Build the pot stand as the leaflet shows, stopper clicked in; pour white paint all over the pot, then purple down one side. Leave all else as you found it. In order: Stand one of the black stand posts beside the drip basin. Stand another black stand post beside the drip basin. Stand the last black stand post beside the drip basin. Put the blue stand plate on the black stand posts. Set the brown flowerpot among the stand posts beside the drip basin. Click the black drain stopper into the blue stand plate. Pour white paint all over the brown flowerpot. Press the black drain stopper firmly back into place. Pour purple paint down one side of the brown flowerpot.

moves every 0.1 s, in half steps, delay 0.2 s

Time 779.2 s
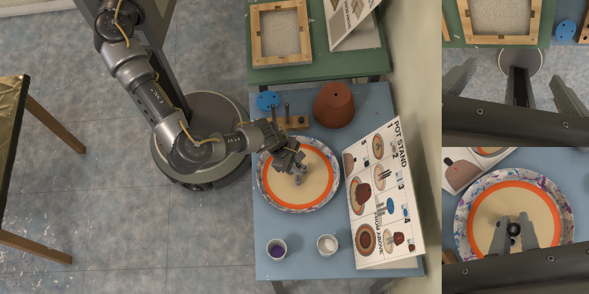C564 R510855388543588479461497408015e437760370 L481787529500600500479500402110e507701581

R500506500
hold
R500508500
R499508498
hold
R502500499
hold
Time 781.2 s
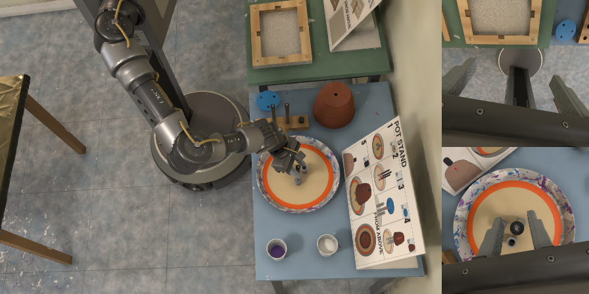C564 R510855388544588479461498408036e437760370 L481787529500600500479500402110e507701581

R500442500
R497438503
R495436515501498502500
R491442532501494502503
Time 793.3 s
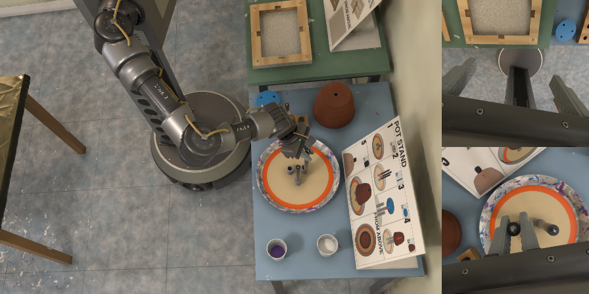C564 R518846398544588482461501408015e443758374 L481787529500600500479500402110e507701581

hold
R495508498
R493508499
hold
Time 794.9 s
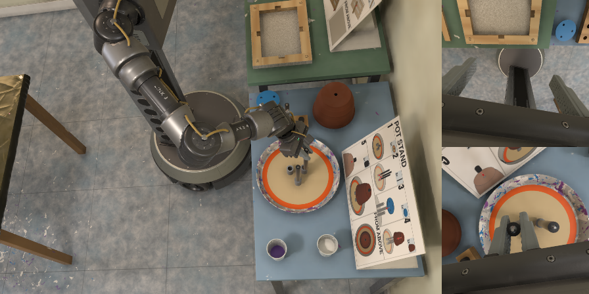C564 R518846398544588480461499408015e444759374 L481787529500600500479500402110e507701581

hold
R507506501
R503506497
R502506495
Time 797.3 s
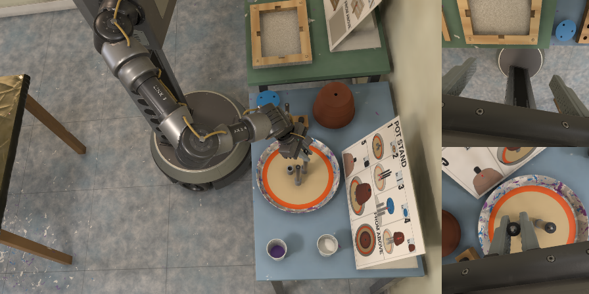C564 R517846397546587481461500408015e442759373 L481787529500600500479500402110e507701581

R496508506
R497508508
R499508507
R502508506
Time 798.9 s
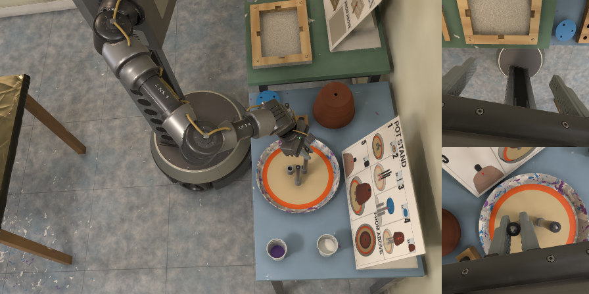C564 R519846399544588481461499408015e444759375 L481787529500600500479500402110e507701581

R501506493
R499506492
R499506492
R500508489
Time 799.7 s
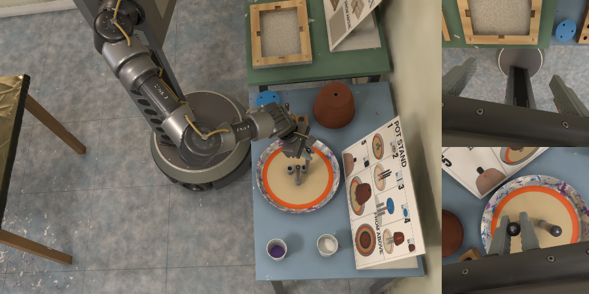C564 R519846398545588482462501408015e443759374 L481787529500600500479500402110e507701581

R499508492
R497508493
R496508491
R497508493
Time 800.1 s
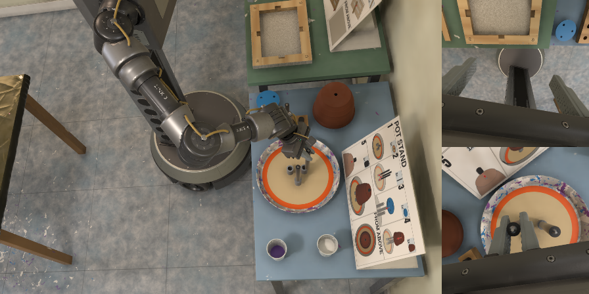C564 R519846397545588483461501408015e443759374 L481787529500600500479500402110e507701581

hold
R494508491
hold
R493508492
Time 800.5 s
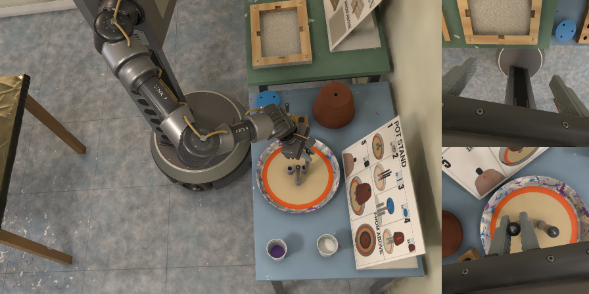C564 R519846397545588483462502408015e442759373 L481787529500600500479500402110e507701581

hold
R493508494
R491508495
R491508495
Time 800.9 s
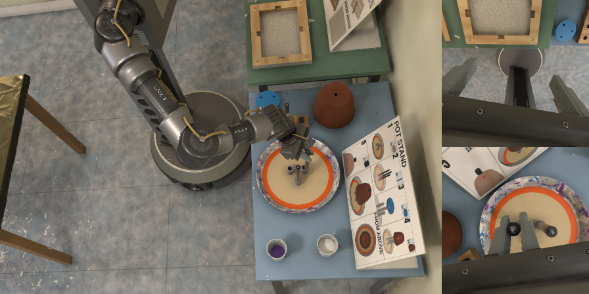C564 R518846397546587483461502408015e441759373 L481787529500600500479500402110e507701581

R492508497
R493508499
hold
R492508501
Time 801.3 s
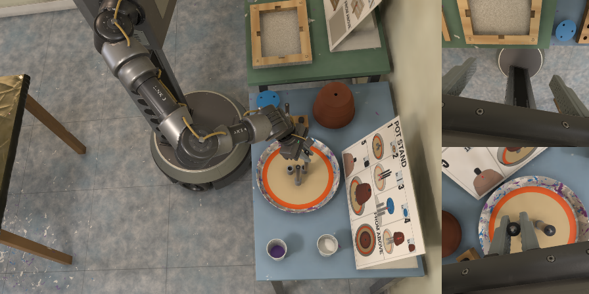C564 R518846397546587482461501408015e441759373 L481787529500600500479500402110e507701581

hold
R492510501
R493508503
hold
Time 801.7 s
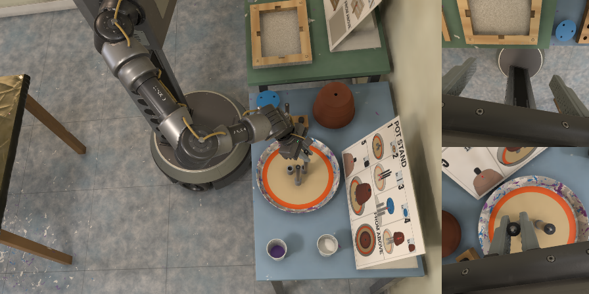C564 R517846397546587481461501408015e441759373 L481787529500600500479500402110e507701581

R495508504
hold
R497508503
R498508505
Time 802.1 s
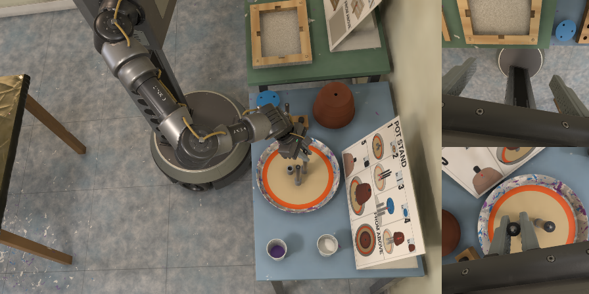C564 R517846397545587481461500408015e441759373 L481787529500600500479500402110e507701581

R499508507
R499508507
R499508507
R499508507
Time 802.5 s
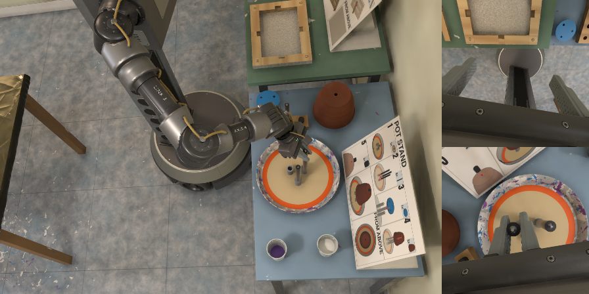C564 R517846398545587480461499408015e442759373 L481787529500600500479500402110e507701581

R499506509
R500506506
R502506506
R503508501
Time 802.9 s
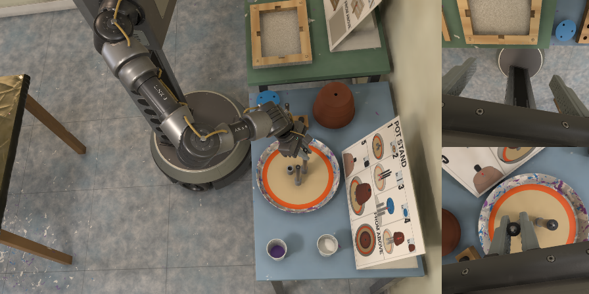C564 R517846399545587480461499408015e442759374 L481787529500600500479500402110e507701581

R503506503
R504506505
R506506504
hold
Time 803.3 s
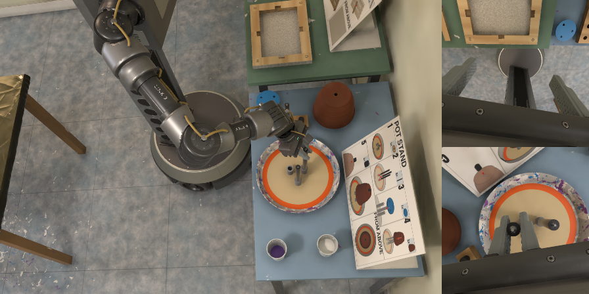C564 R517846399544588480461499408015e443759374 L481787529500600500479500402110e507701581

R508506503
hold
R509506505
R510506503
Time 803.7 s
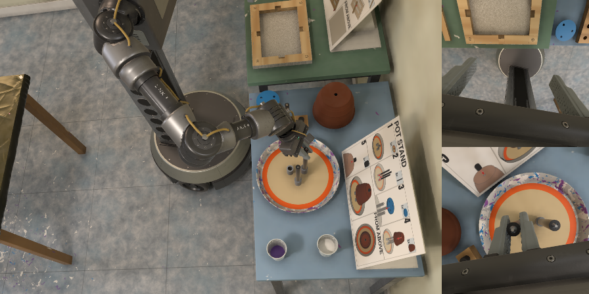C564 R517846399543588480461498408015e444759375 L481787529500600500479500402110e507701581

R510506503
R512506502
R512504502
hold
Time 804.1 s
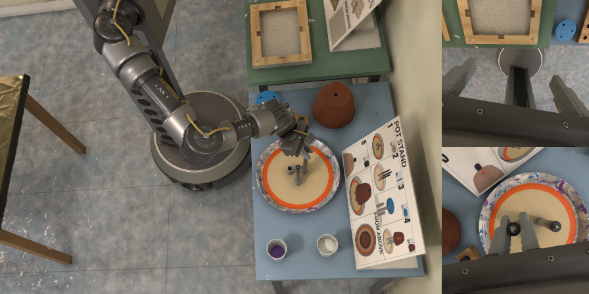C564 R518846399542588480461498408015e445759375 L481787529500600500479500402110e507701581

R510506503
R503506497
R500506496
R500506494
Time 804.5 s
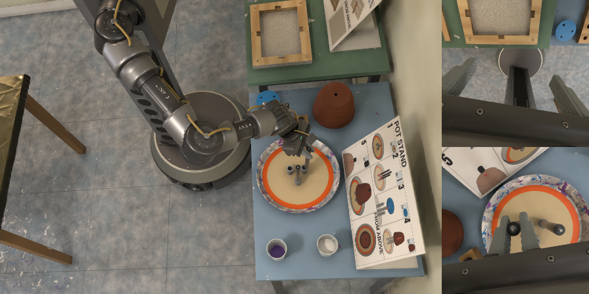C564 R519846399544588481461500408015e445759375 L481787529500600500479500402110e507701581

R499506492
R498506490
R500506489
R500506489
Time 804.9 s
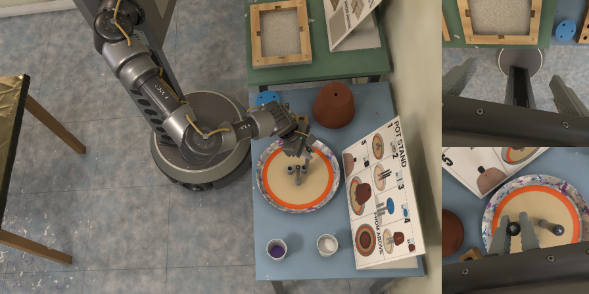C564 R519846399544588483462501408015e443759374 L481787529500600500479500402110e507701581

R499506492
R497508493
hold
R499506492
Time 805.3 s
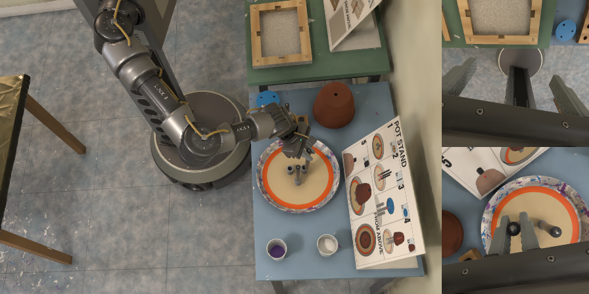C564 R519846398545588483462501408015e443759374 L481787529500600500479500402110e507701581

R499506492
R496508491
R496508491
hold
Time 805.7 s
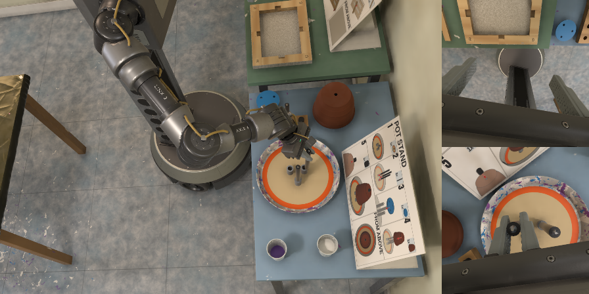C564 R519846397545588483462501408015e442759374 L481787529500600500479500402110e507701581

R496506491
R494508491
R493508492
hold
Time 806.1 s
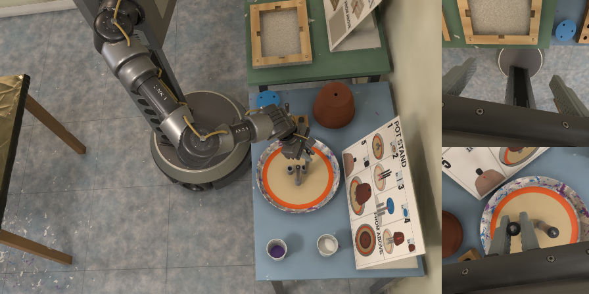C564 R519846397545588483461501408015e442759373 L481787529500600500479500402110e507701581

hold
R493508494
R491508495
R491508495
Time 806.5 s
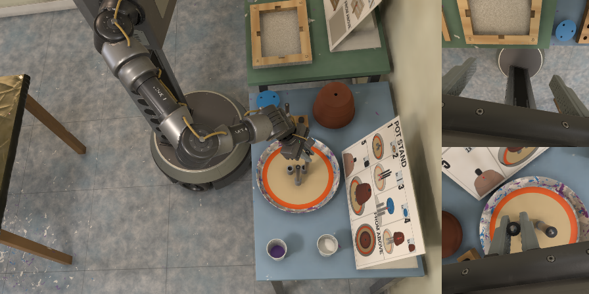C564 R518846397546587482461502408015e441759373 L481787529500600500479500402110e507701581

R492508497
R493508499
R491508499
hold
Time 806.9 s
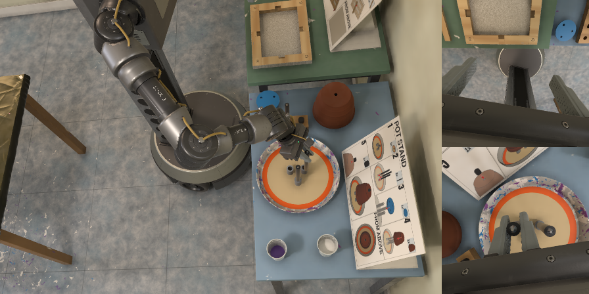C564 R518846396546587482461501408015e441759373 L481787529500600500479500402110e507701581

hold
hold
R497496499501500502500
R494492502500500504500
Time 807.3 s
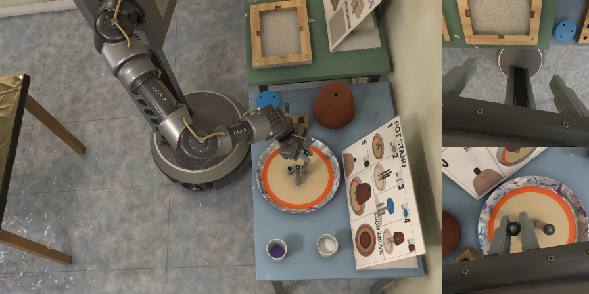C564 R517846397546587482461501408015e441759372 L481787529500600500479500402110e507701581

R495494509500500504500
R495500515500500504500
R496502512
R498500505
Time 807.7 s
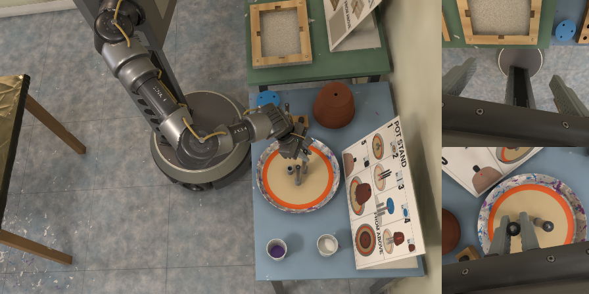C564 R516846398543588482461500408015e442759373 L481787528500600500479500402110e507701581

hold
hold
hold
R502498499
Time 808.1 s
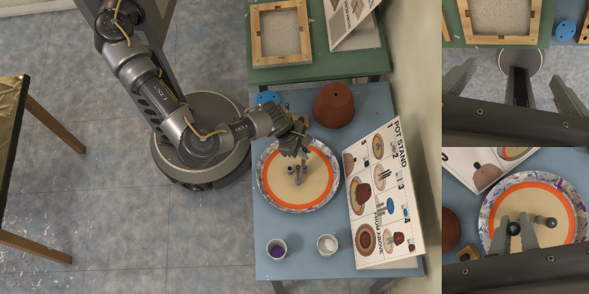C564 R516846399543588482461500408015e442759373 L481787528500600500479500402110e507701581

R504496500
R505498502499502498500
R503504501
R500508500
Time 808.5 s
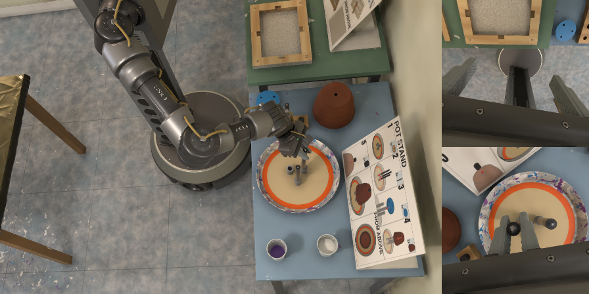C564 R517846399543588481461500408015e442759374 L481787529500600500479500402110e507701581

R500510500
R500510500
R498512501
R498510501
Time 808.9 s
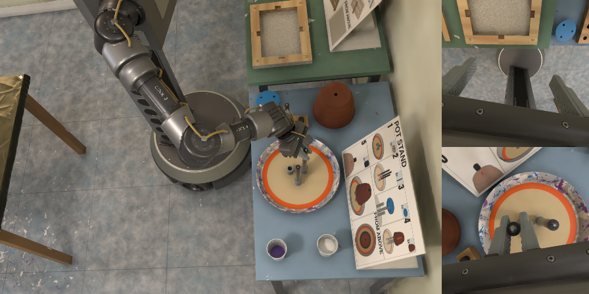C564 R517848398544588481460500408015e442760374 L481787528500600500479500402110e507701581

R498512501
R498512501
R498512501
R498510501
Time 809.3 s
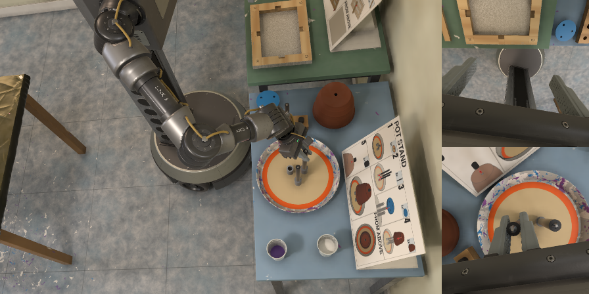C564 R517850398544588481460500408015e442761374 L481787528500600500479500402110e507701581

R498510501
R498510501
R498512501
R498512501
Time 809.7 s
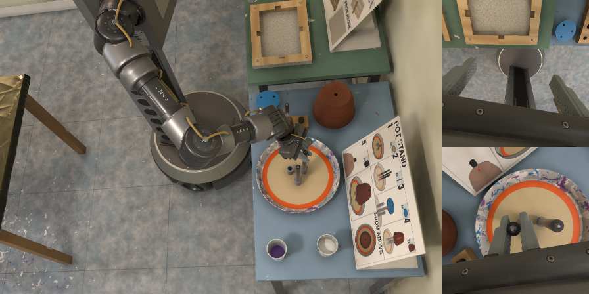C564 R517852399544588481460500408015e442762375 L481787528500600500479500402110e507701581

R498512501
R498510501
R498510501
R498508501501500502521
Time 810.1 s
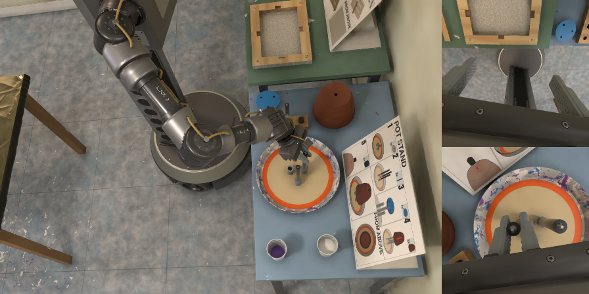C564 R517854399544588481461500408015e442764376 L481787528500600500479500402110e507701581

hold
hold
hold
hold
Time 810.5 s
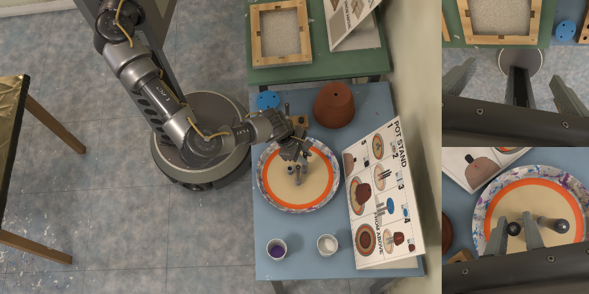C564 R516856399544588481461500408036e442764376 L481787529500600500479500402110e507701581

R502500499
hold
hold
hold
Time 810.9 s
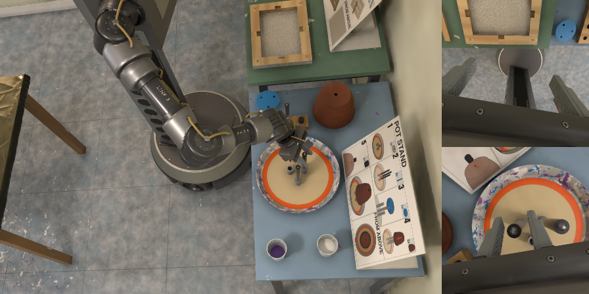C564 R517856398543588481460500408036e442764376 L481787528500600500479500402110e507701581

R500480500
R500460500
R500442500
R499438503500498500500
R497436514500496500500
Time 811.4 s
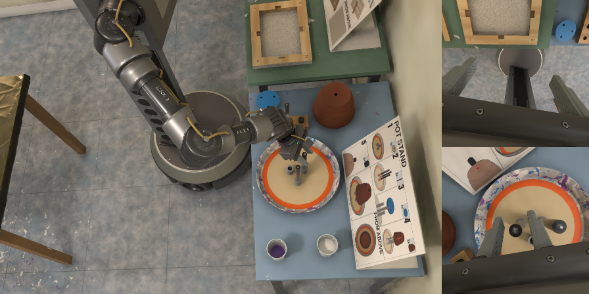C564 R517851399544588481461500408036e442761374 L481787528500600500479500402110e507701581

R493440531500492500503
R486446557500486500500
R483454580500480500505
R479474597500476500500e529490519
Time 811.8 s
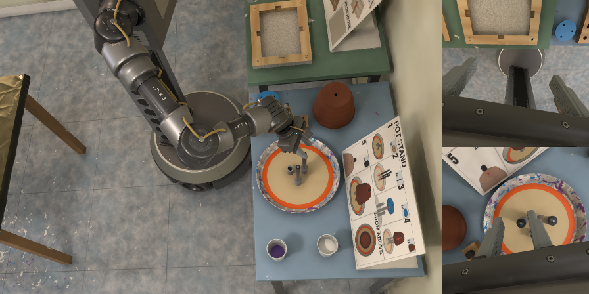C564 R516838403545588483464500407036e443755373 L481787528500600500479500402110e507701581

R477492604500474500500
R476508607500474500500
R475518603500476500503
R475524603500476500500
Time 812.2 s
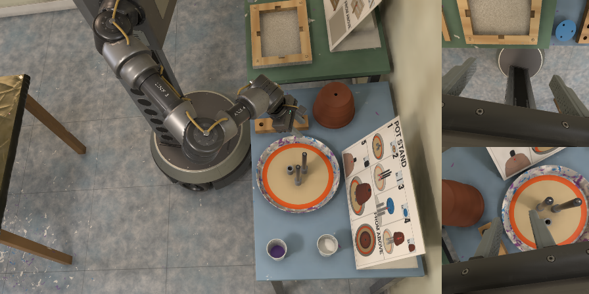C564 R511833422548587490480500402041e449755377 L481787529500600500479500402110e507701581

R476522596500478500500
R480518579500482500500
R486512555500486500500
R491506532
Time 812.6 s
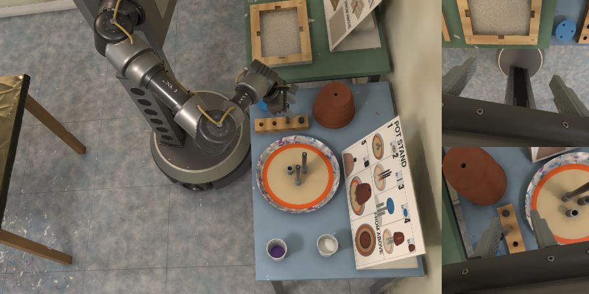C564 R506838442549587498496500400044e455761386 L481787528500600500479500402110e507701581

hold
hold
hold
hold
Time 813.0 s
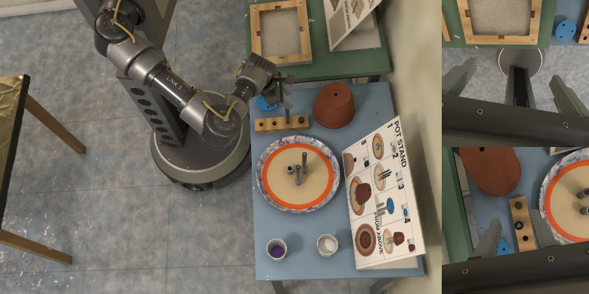C564 R505839447549587500501500400044e456763388 L481787529500600500479500402110e507701581

R500520500500500500496
R500542500500500500489
R499560498
R501560497501500497495
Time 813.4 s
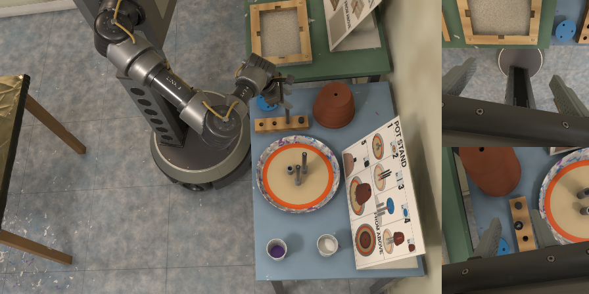C564 R505841447548588500501500400038e455765388 L481787529500600500479500402110e507701581

R499554498
R497540499
R498520501500500500500
hold
